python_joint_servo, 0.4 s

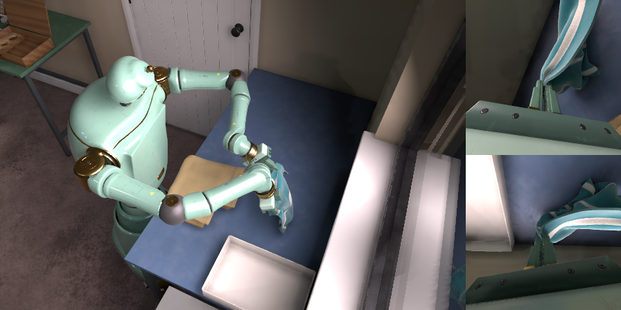R joints 101 15 -94 65 -123 86 13, 659 -74 182, 32 8 -94, -25 97 0, 4. L joints 100 25 -102 103 71 -101 41, 609 110 184, 73 17 -66, -64 -16 -75, 5. Torso joints 296. Base. Camera 734 -777 1338, -20 60 -77, 95 32 0
right.servo_j([1.771, 0.258, -1.639, 1.134, -2.147, 1.505, 0.222])
right.gripper.move(0.004)
left.servo_j([1.752, 0.431, -1.774, 1.802, 1.237, -1.764, 0.717])
left.gripper.move(0.005)
torso.move(0.296)
base.move(0.000, 0.000, 0.000)

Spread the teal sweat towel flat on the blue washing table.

right.servo_j([1.851, 0.269, -1.612, 1.120, -2.106, 1.531, 0.121])
right.gripper.move(0.000)
left.servo_j([1.848, 0.408, -1.713, 1.779, 1.439, -1.868, 0.735])
left.gripper.move(0.004)
